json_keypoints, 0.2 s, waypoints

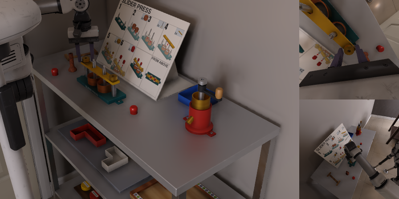R 641 114 97, -1 -1 -100, -72 69 0, 38. Base. Camera -301 -924 745, 68 52 -52, 61 -79 -1
{"arm": {"points": [641.8, 115.2, 216.9, 661.8, 93.6, 97.0, 619.9, 133.7, 96.9]}, "base": [0.0, 0.0, 0.000]}

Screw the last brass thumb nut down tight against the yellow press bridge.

{"arm": {"points": [640.1, 115.0, 217.0, 667.9, 105.7, 97.1, 612.0, 121.1, 97.0]}}
